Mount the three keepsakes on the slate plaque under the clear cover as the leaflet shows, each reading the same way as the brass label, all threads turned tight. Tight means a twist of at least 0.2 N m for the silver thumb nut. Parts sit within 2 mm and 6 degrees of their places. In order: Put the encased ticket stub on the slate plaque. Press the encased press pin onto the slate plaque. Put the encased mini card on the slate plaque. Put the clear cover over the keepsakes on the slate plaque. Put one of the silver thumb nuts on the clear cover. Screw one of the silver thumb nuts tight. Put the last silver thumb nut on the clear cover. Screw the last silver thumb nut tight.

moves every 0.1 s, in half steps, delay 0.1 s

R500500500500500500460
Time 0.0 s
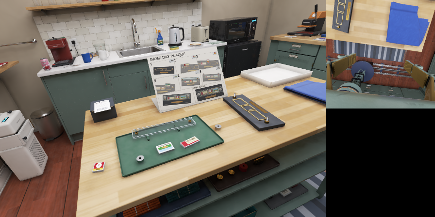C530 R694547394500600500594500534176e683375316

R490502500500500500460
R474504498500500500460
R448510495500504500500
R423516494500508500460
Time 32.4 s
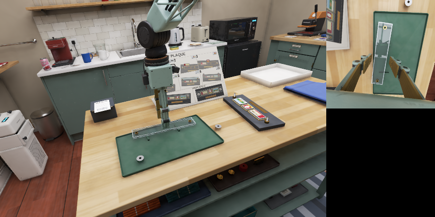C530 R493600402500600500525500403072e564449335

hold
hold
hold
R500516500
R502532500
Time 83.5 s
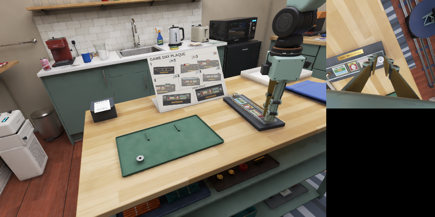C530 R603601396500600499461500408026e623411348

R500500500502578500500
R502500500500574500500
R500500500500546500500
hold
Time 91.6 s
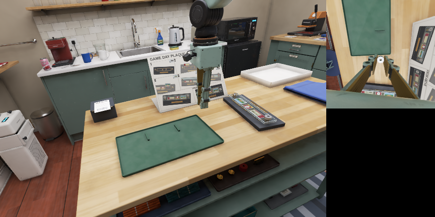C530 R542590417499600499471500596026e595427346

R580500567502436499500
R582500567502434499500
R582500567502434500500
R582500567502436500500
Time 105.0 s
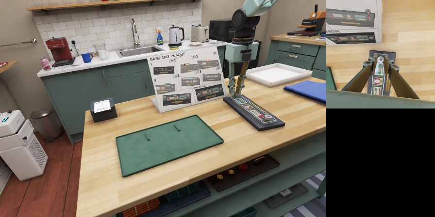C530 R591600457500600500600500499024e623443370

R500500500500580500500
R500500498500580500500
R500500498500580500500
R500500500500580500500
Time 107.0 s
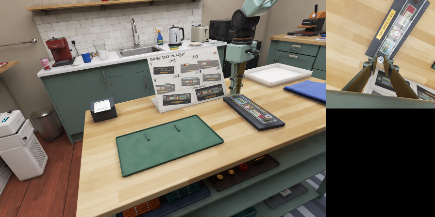C530 R591600457500600500417500444024e623443370

R500500500500488500500
R500500500500460500500
R500500500500432500500
R500500500500420500500
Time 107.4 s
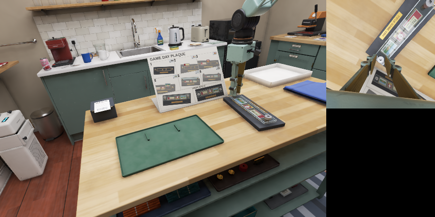C530 R591600457500600500437500422035e623443370

R500500500500420500500
R500500500500420500500
R500500500500420500500
R500500500500420500500
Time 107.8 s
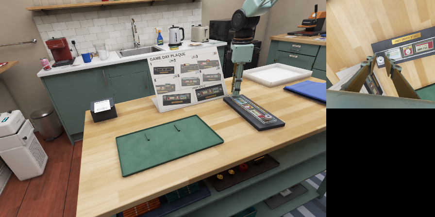C530 R591600457500600500495500400035e623443370

R500500500500420500500
R500500500500420500500
R500500500500420500500
R500500500500420500500
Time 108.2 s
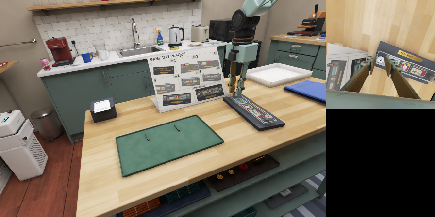C530 R591600457500600500554500416035e623443370

R500500500500420500500
R500500500500420500500
R500500500500422500500
R500500500500422500500
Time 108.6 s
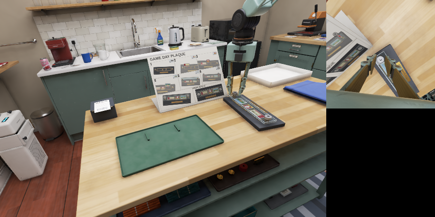C530 R591600457500600500593500463035e623443370

R500500500500420500500
R500500500500420500500
R500500500500420500500
R500500500500420500500
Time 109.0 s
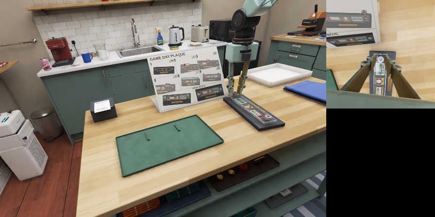C530 R591600457500600500597500524035e623443370

R500500500500420498500
R500500500500420498500
R500500500500420500500
R500500500500420500500
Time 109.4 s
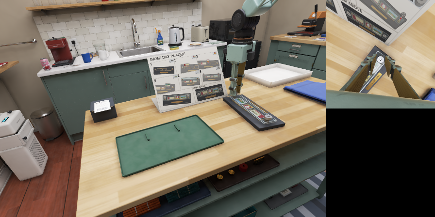C530 R591600457500600500564500577035e623443370

R500500500500420500500
R500500500500420500500
R500500500500420500500
R500500500500420500500
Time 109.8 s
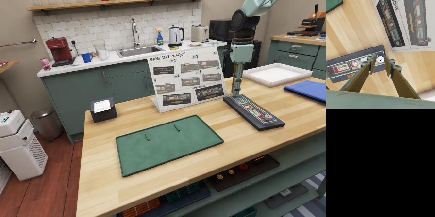C530 R591600457500600500507500600035e623443370

R500500500500420500500
R500500500500420500500
R500502500500420500500
R500500500500422500500
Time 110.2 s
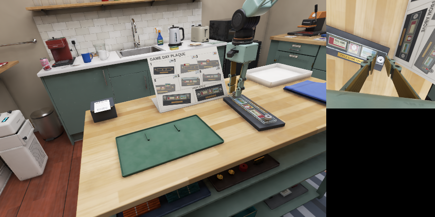C530 R591600457500600500447500585035e623443370

R500500500500422500500
R500500500500420500500
R500500500500420500500
R500500500500420500500
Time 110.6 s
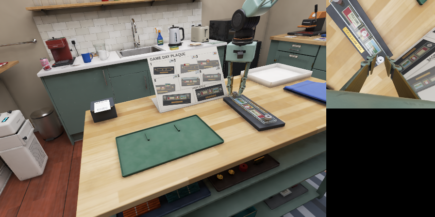C530 R591600457500600500408500539035e623443370

R500500500500426500500
R500500500500454500500
hold
hold
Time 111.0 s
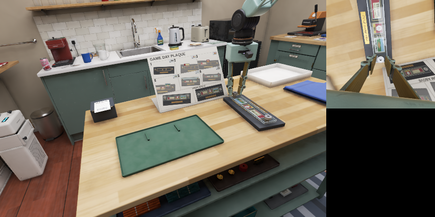C530 R591600457500600500400500503035e623443370

hold
R500500500500504500480
R500500500500512500500
R500500500500540500500
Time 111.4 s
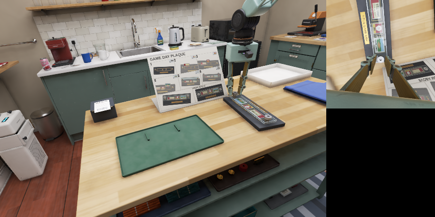C530 R591600457500600500400500508033e623443370

R500500500500568500500
R500500500500580500500
R500500500500580500500
R500500500500580500500
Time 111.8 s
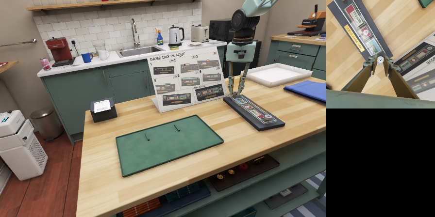C530 R591600457500600500420500560024e623443370

R500500500500580500500
R500500500500580500500
R500500500500580500500
R500500500500580500500
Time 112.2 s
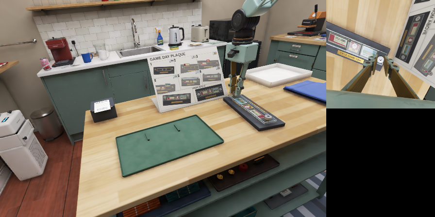C530 R591600457500600500471500596024e623443370

R500500500500580500500
R500500500500580500500
R500500500500580500500
R500500500500580500500
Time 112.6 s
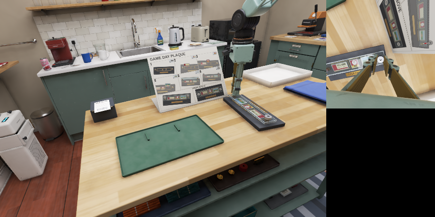C530 R591600457500600500532500595024e623443370

R500500500500580500500
R500500500500580500500
R500500500500580500500
R500500500500580500500
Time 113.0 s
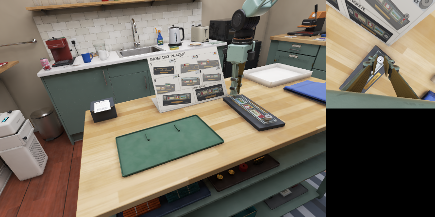C530 R591600457500600500581500558024e623443370

R500500500500580500500
R500500500500580500500
R500500500500580500500
R500500500500580500500
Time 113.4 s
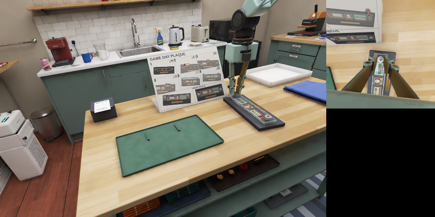C530 R591600457500600500600500499024e623443370

R500500500500580500500
R500500500500580500500
R500500500500580500500
R500500500500580500500
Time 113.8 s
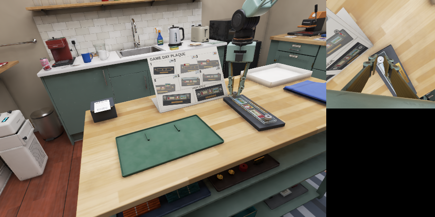C530 R591600457500600500581500441024e623443370

R500500500500580500500
R500500500500580500500
R500500500500580500500
R500500500500580500500
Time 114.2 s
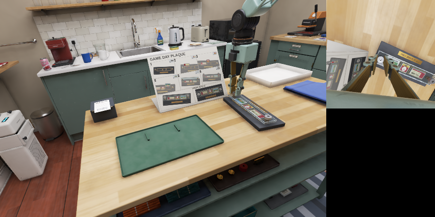C530 R591600457500600500531500405024e623443370

R500500500500580500500
R500500500500580500500
R500500500500580500500
R500500500500580500500
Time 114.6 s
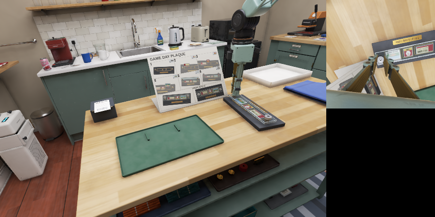C530 R591600457500600500470500405024e623443370

R500500500500580500500
R500500500500580500500
R500500500500574500500
R500500500500546500500
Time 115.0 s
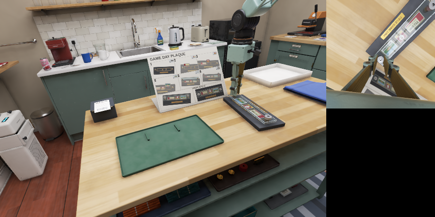C530 R591600457500600500421500439024e623443370

hold
hold
hold
R500500500500496500511
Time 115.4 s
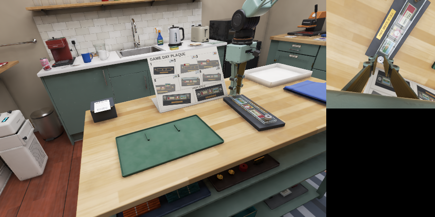C530 R591600457500600500417500444024e623443370

R500500500500488500500
R500500500500460500500
R500500500500432500500
R500500500500420500500
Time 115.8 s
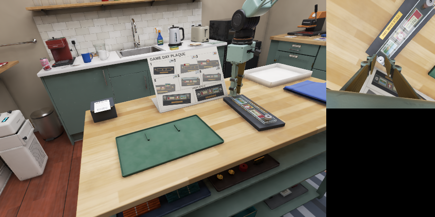C530 R591600457500600500437500422035e623443370

R500500500500420500500
R500500500500420500500
R500500500500420500500
R500500500500420500500
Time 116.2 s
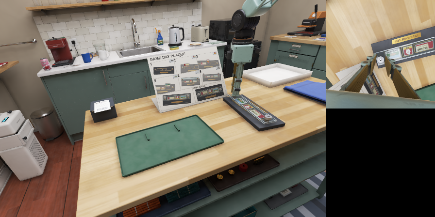C530 R591600457500600500494500400035e623443370

R500500500500420500500
R500500500500420500500
R500500500500420500500
R500500500500420500500
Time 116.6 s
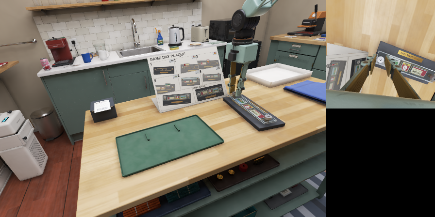C530 R591600457500600500554500416035e623443370

R500500500500420500500
R500500500500420500500
R500500500500420500500
R500500500500420500500
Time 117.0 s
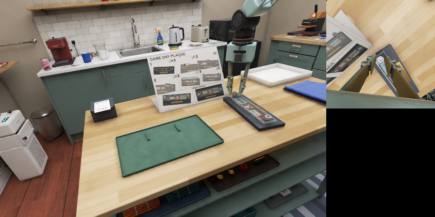C530 R591600457500600500593500463035e623443370

R500500500500420500500
R500500500500422500500
R500500500500422500500
R500500500500420500500
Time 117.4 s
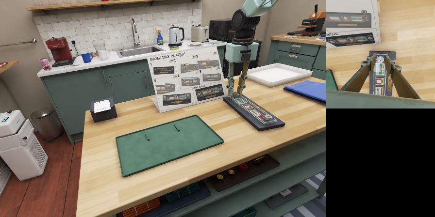C530 R591600457500600500597500524035e623443370

R500500500500420500500
R500500498500420500500
R500500498500420500500
R500500500500420500500
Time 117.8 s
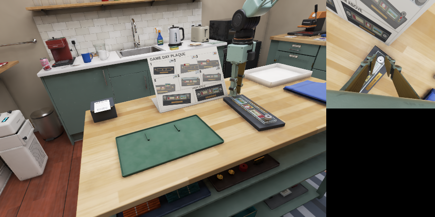C530 R591600457500600500564500577035e623443370

R500500502500420500500
R500500500500420500500
R500500500500420500500
R500500500500420500500
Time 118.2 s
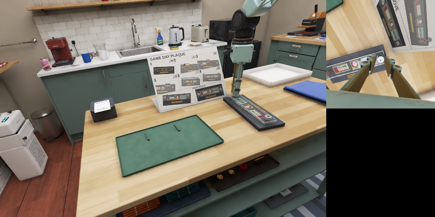C530 R591600457500600500507500600035e623443370

R500502500500420500500
R500500500500420500500
R500500500502422500500
R500500500502422500500
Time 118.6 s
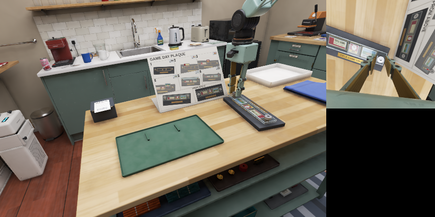C530 R591601457500600500448500585035e623443370

R500500500500420500500
R500500500500420500500
R500500500500420500500
R500498500500420500500
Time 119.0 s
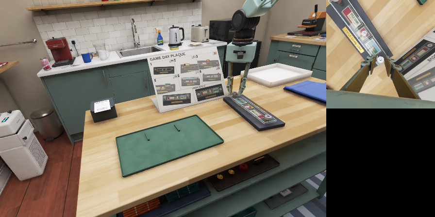C530 R591600457500600500408500539035e623443370

R500500500500426500500
R500500500500454500500
R500500500
hold
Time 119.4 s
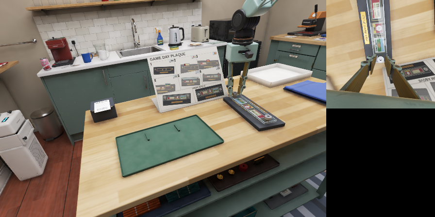C530 R591600457500600500400500503035e623443370

hold
R500500500500504500480
R500500500500514500500
R500500500500540500500
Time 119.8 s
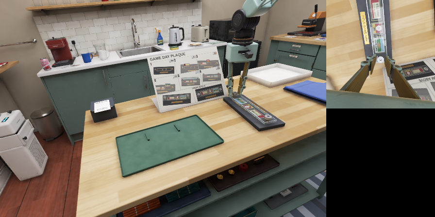C530 R591600457500600500400500508034e623443370

R500500500500566500500
R500500500500580500500
R500500500500582500500
R500500500500580500500
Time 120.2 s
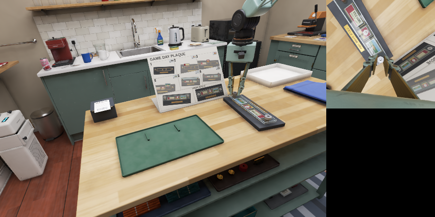C530 R591600457500600500420500561024e623443370

R500500500500580500500
R500500500500580500500
R500500500500580500500
R500500500500580500500
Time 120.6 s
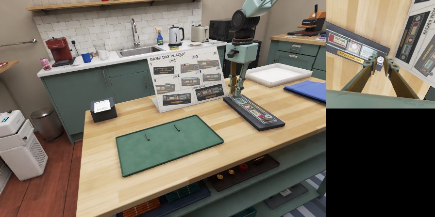C530 R591600457500600500471500596024e623443370

R500500500500580500500
R502500500500580500500
R502500500500580500500
R500500500500580500500
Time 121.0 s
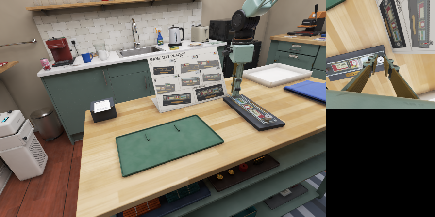C530 R591600457500600500532500595024e623443370

R500500498500580500500
R500500498500580500500
R500500498500580500500
R500500498500580500500
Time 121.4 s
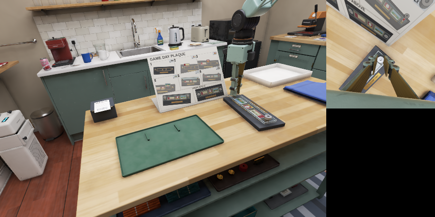C530 R591601457500600500582500558024e622443370

R500500498500580500500
R500500498500580500500
R500500498500580500500
R500500498500580500500
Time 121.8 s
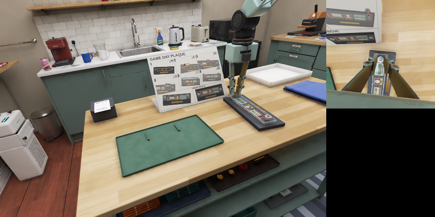C530 R591601457500600500600500499024e622443370

R500500498500580500500
R500500498500580500500
R500500498500580500500
R500500498500580500500
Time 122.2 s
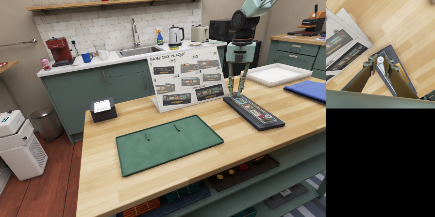C530 R591601457500600500581500441024e622443370

R500500498500580500500
R500500500500580500500
R500500500500580500500
R500500500500580500500
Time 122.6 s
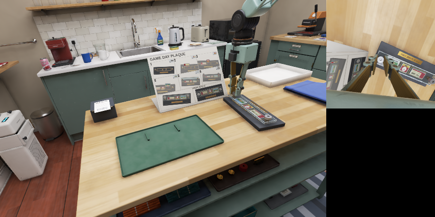C530 R591601457500600500531500405024e622443370

R500500500500580500500
R500500500500580500500
R500500500500580500500
R500500500500580500500
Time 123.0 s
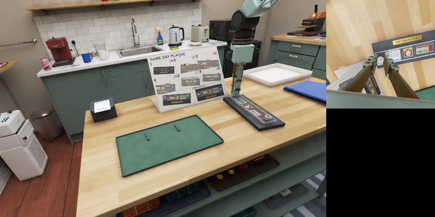C530 R591601457500600500469500405024e622443370

R500500500500580500500
R500500500500580500500
R500500500500574500500
R500500500500544500500
